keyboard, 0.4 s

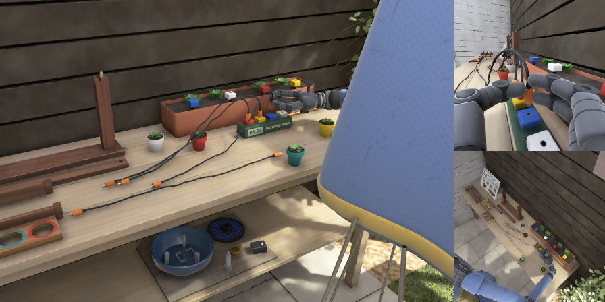R 176 574 1477, -98 -2 -18, -18 2 98, 5, tips 0 -16 158, 15 7 161, -15 15 161. Base. Camera 687, 1 47 88, 100 -2 0

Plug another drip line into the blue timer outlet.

> f12 w1 x5
